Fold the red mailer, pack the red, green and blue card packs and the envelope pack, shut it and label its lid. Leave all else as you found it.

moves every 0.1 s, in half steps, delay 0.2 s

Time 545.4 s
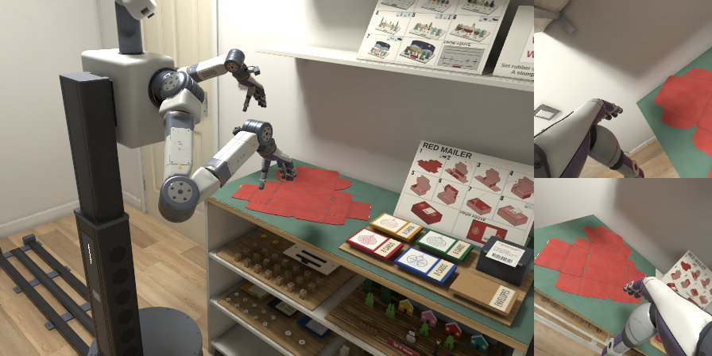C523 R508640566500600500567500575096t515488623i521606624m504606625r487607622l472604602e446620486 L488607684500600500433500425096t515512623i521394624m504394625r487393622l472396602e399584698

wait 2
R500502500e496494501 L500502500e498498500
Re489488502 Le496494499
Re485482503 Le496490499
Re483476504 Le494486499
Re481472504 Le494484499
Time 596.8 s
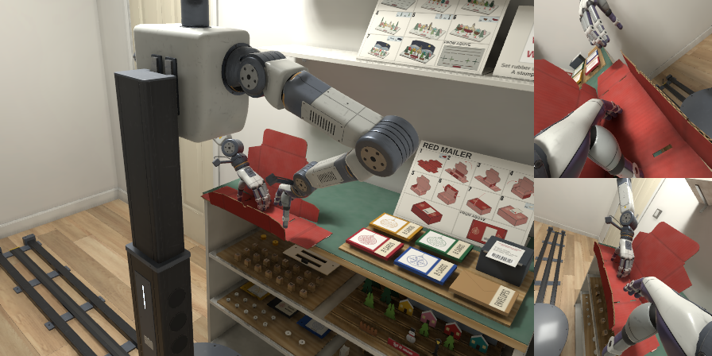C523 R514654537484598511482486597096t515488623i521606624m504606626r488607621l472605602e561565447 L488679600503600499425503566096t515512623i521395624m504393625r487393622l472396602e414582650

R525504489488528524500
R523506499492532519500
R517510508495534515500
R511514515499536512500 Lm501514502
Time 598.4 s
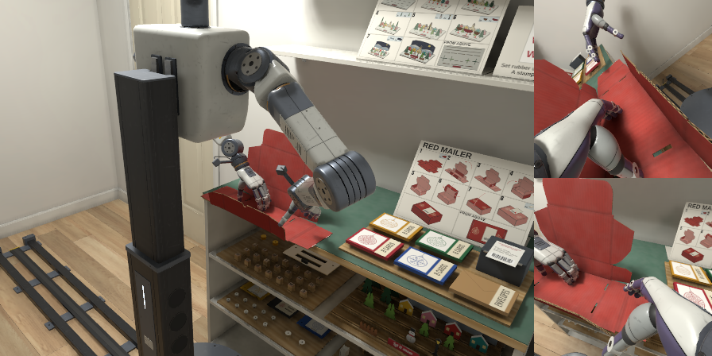C523 R524661543463587534568500574096t515488623i521606624m504606626r488607621l472605602e539582436 L488679600503600499425503566096t515512623i521395624m504393625r487393622l472396602e414582650

Lm501514502
hold
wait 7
R494516509t500508501i500494501m500496499r500494500l500496502 Lt498496500
R485530513i500491501m500490499l500492504
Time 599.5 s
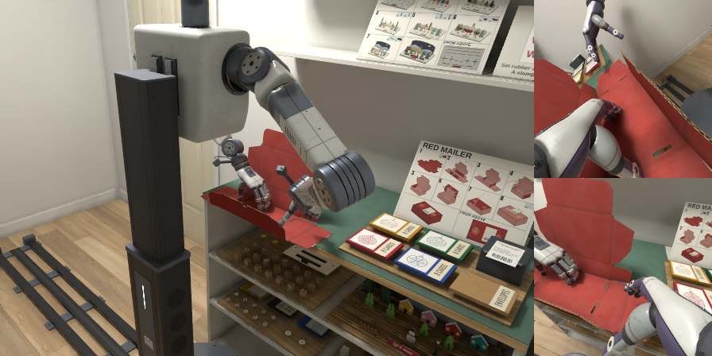C523 R525661543463587534568500574096t515488623i521606624m504606626r488607621l472605602e538582436 L488679600503600499425503566096t515512623i521395624m504393625r487393622l472396602e414582650

R482538516t500507501i500492501m500495500r500494500
R485536519m500495500r500494500 Lt497494501
R497528530 Lt498494501
R513520544
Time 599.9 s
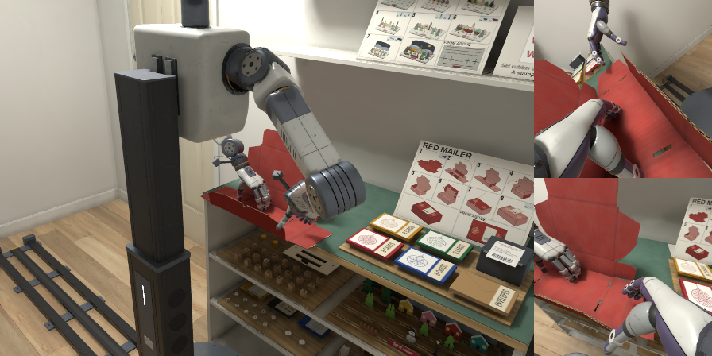C523 R522666545463587534568500574087t515496624i521597625m504599625r488600621l472598606e535587438 L488679600503600499425503566096t515512622i521395624m504393625r487393622l472396602e414582650

R528510549
R536506549t500500499
R529504552t500502501i500498501m500498501r499494500l500495502
R518504557t500502500i501500500m500499500r499500500l501498501
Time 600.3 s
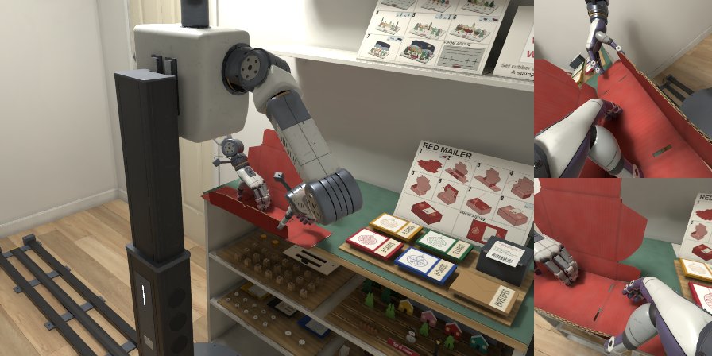C523 R524670553463587534568500574086t515496624i521596625m504597625r488596621l472597606e536594444 L488679600503600499425503566096t515512622i521395624m504393625r487393622l472396602e414582650

R503506558t500503500
R493510558t501504500i500501499e502536546
R480514553m500501500l500501500
R471516549l499501500
